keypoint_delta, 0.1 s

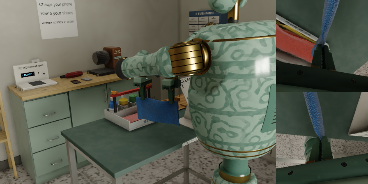R 150 417 1262, 0 100 -1, 55 1 84, 4. L 8 418 1350, -1 100 0, -55 -1 -84, 4. Base. Camera 610, -1 27 96, 100 5 0

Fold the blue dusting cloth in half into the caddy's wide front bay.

R496496509505501503496501498 L487497491504499502495499497
